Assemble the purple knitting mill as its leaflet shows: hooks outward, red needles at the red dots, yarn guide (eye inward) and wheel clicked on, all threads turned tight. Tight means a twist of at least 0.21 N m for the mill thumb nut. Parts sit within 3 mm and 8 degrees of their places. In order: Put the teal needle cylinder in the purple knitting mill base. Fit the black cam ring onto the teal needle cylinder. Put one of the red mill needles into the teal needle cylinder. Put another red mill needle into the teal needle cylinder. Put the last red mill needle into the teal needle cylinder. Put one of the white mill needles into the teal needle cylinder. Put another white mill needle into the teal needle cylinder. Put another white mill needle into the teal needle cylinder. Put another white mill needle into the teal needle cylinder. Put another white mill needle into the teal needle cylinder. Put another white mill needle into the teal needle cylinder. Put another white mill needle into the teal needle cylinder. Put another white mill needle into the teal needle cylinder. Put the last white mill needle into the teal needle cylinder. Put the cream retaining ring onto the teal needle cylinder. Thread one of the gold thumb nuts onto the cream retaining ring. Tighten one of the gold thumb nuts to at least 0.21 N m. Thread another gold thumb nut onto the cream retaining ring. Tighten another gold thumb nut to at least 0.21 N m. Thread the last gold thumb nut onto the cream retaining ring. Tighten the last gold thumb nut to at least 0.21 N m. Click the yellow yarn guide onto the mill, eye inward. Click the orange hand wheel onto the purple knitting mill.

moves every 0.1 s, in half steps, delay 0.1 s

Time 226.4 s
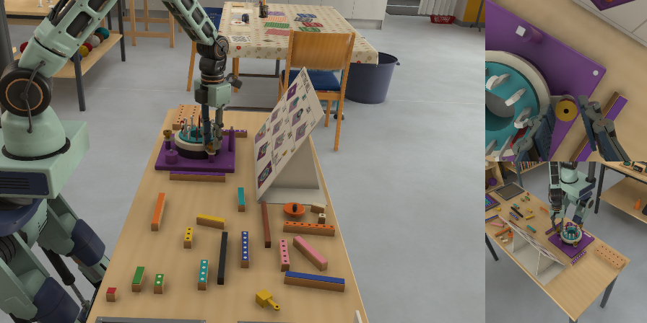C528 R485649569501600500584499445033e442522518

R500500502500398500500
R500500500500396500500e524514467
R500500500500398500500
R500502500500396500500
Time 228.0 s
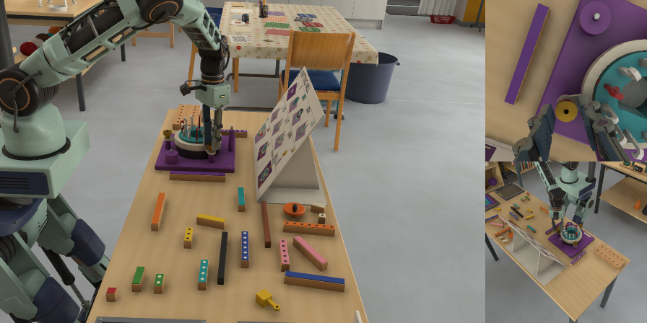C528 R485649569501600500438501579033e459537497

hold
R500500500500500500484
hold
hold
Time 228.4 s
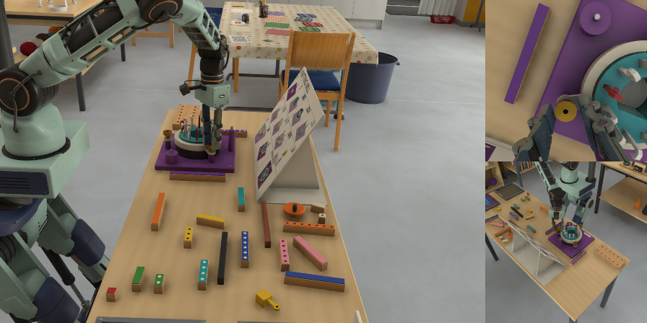C528 R485649569501600500438501579027e459537497

hold
hold
hold
R500500502502524500500
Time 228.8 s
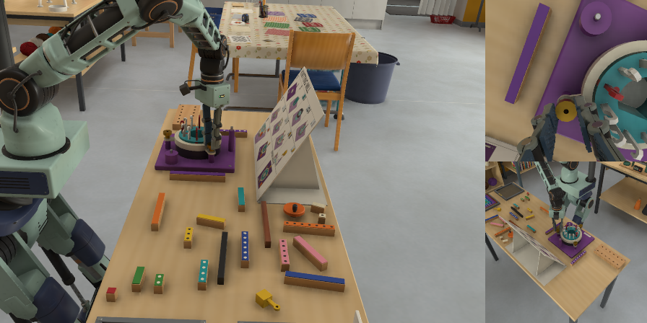C528 R485649569501600500438501579025e459537497

R500500502502566500500
R500500502500594500500
R500500502500602500500
R500500502500606500500
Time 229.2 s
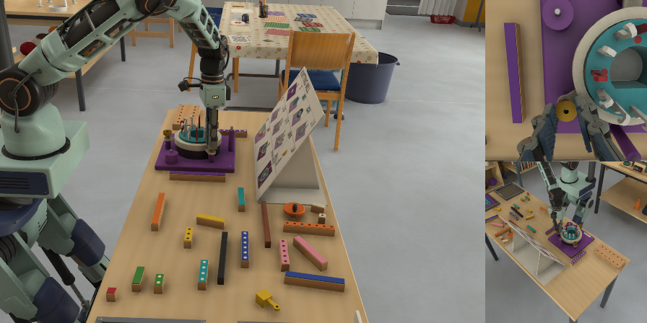C528 R485649569501600500494500600025e455532501

R500500500500606500500
R500500500500604500500
R500500500500604500500
R500500500500604498500e479484526
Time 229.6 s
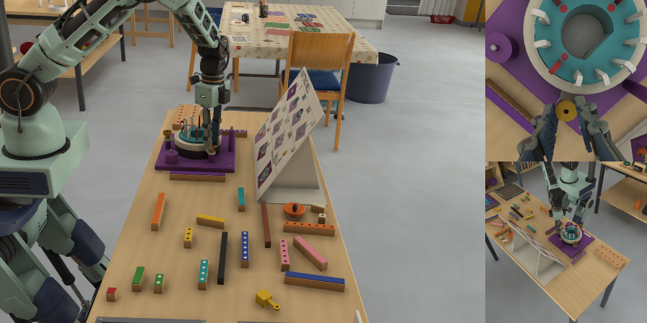C528 R485649569500600500567500574025e450527507

R500500500500604498500
R500500500500606500500
R500500500500604500500
R500500500498604500500
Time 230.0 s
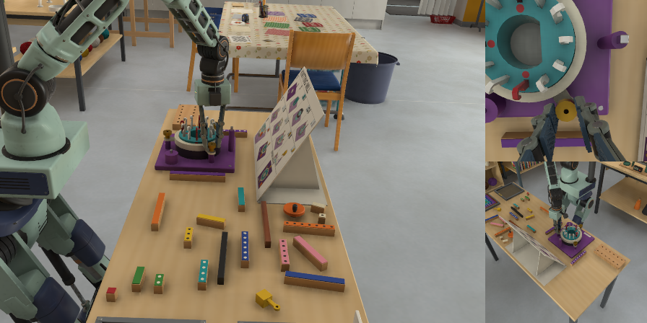C528 R485649569501600501600499505025e446524513

R500500500498604500500
R500500500500604500500
R498500500500606498500
R498500500500602498500
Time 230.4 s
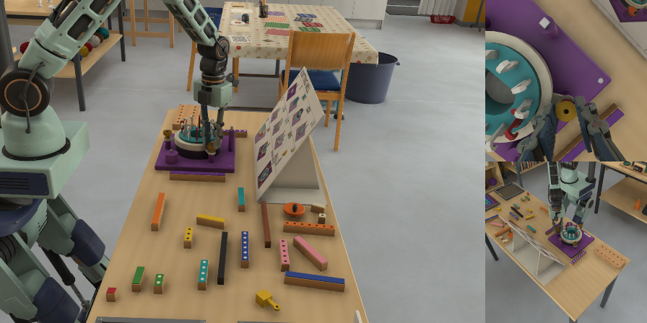C528 R485649569501600501574500433025e441522519

R498500500500602500500
R500500500500604500500
R500500500500604500500
R500500500500604500500
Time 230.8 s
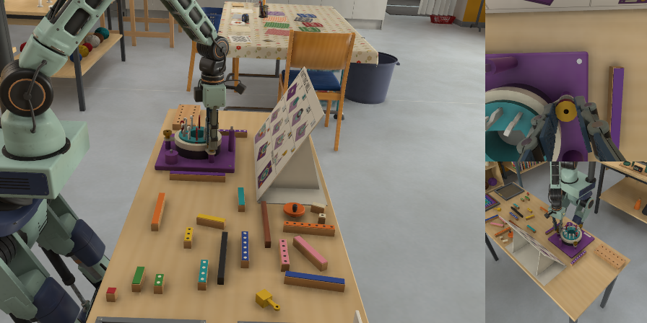C528 R485650569501600501496501400025e436520525

R500500500500604500500
R500500500500604500500
R500500500500604500500
R500500500500606500500e487500523
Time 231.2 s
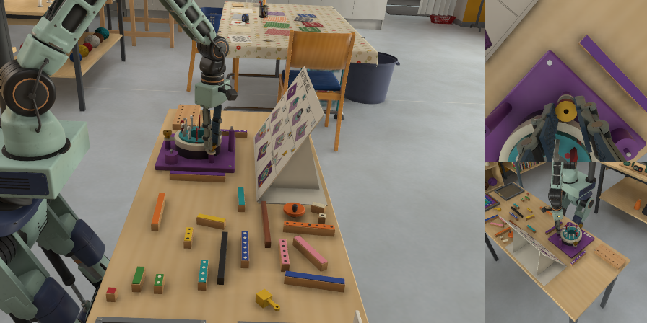C528 R485650569501600500434501425025e432520531

R500500500500606500500
R500500500500606500500
R500500500500604500500
R500500500500604500500
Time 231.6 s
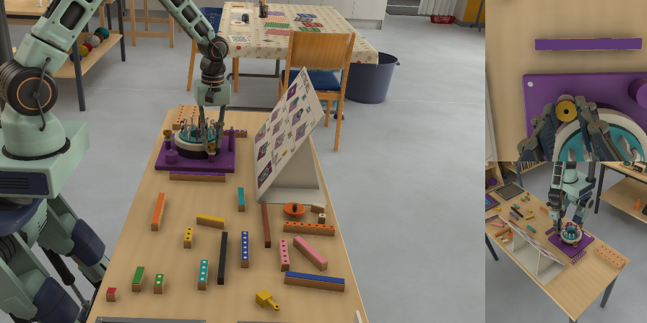C528 R484650569500600501400500505025e429520536

R500500500500604498500
R500500500498606498500
R502500500498606500500
R502500500500582500500
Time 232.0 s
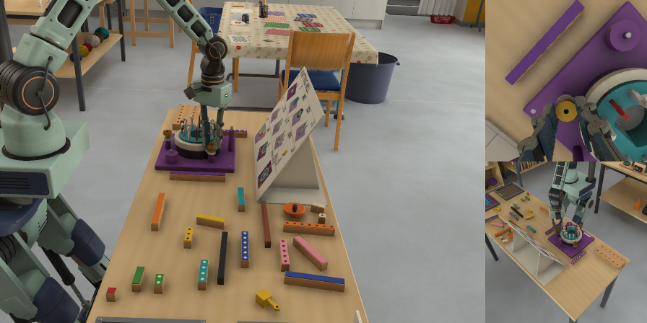C528 R484650569500600500426500567025e425521543

R502500500500538498500
hold
hold
R502500500500500500510
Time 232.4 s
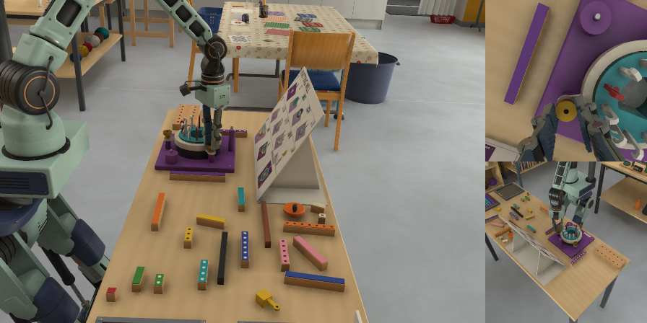C528 R484650569500600501438500579025e424521544

R502500500500500500508
hold
hold
R498500500498492500500
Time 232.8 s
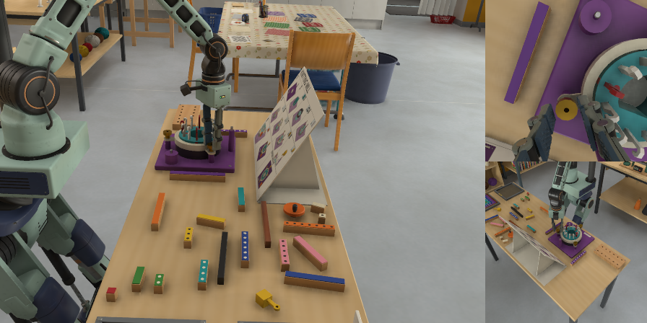C528 R485650569500600501439500579033e424522544

R500500500498456500500
R500500500500418500500
R500500498500398500500
R498500500500394500500
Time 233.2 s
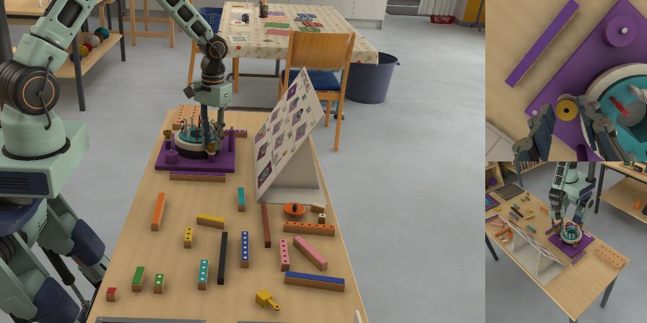C528 R485650569501600500408501539033e426521541

R500500502500394500500
R500500500500396502500
R500500500500396502500
R500500500500396500500e522498466
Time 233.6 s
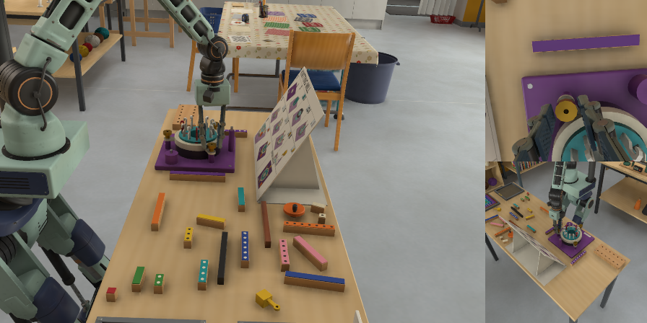C528 R485650569501600500408501462033e430520535

R500500500500396500500
R500500500500396502500
R500500500500396502500
R500500500500396502500
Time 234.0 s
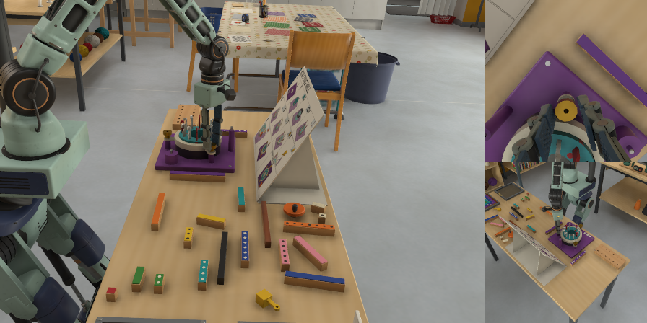C528 R485650569501600500462500407033e434520528

R498500500500396502500
R500500500500396500500
R500500500500398500500
R500500500500396502500
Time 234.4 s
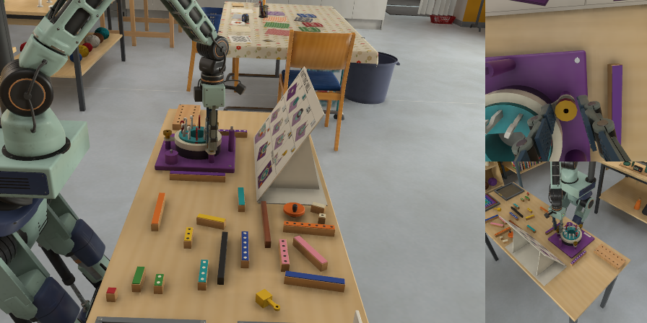C528 R484650569501600500538499408033e438521523

R500500500500396502500
R500500500500396500500
R500500500500394500500
R500500500500398502500
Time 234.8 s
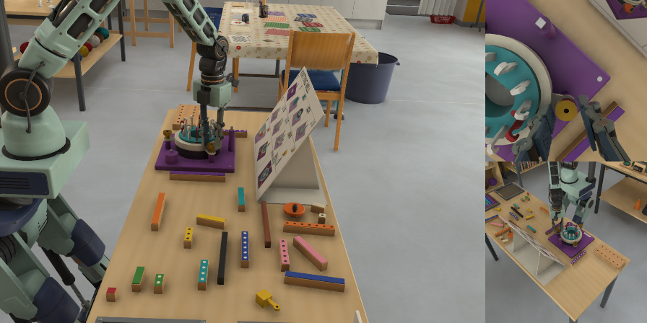C528 R485649569501600500596499471033e443522517

R500500500500398502500
R500500500500396500500
R500500500500394500500e524516465
R498502500500396502500
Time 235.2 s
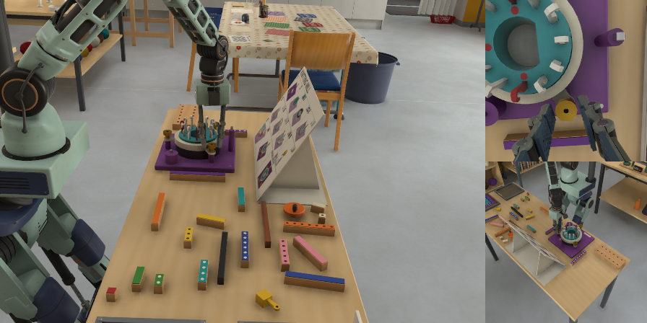C528 R484649569501600500592499539033e447525511

R500500500500396502500
R500500502500396500500
R500500500502396500500
R500502500500396500500
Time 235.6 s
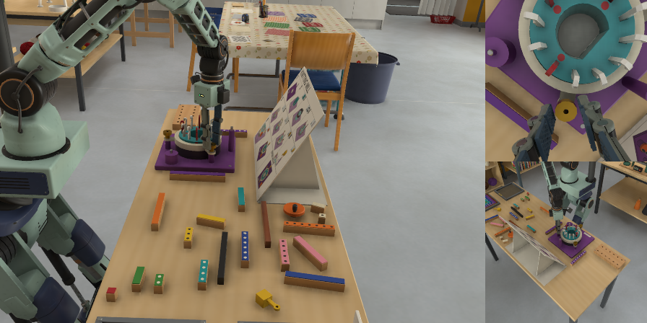C528 R485649569501600500529500596033e452530504

R500500500500396500500
R500500502500396502500
R500500500500396502500
R500500500500402500500
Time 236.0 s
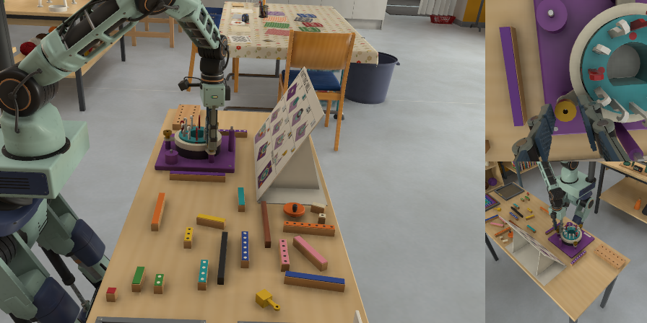C528 R485649569500600500462500593033e457535499

R498500500500438500500
R500500500500478500500
hold
hold
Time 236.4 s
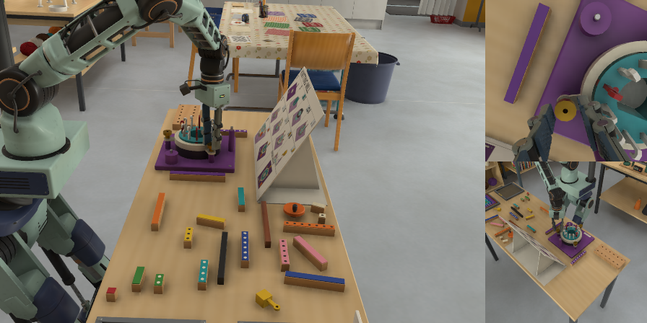C528 R485649569501600500438501578033e458537497

R500500500500502500484
hold
hold
hold
hold
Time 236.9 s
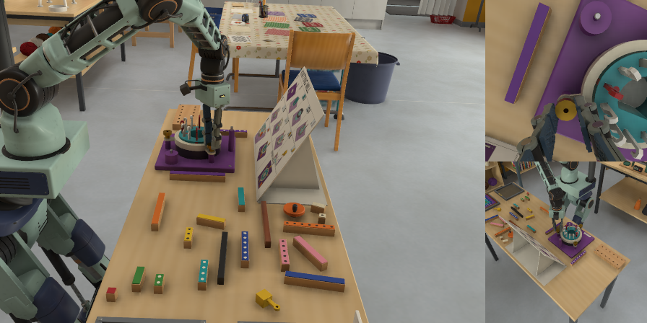C528 R485649569501600500438501579025e458537497

hold
R498500502500508500500
R498500502500546500500e495492505
R498500500502586500500
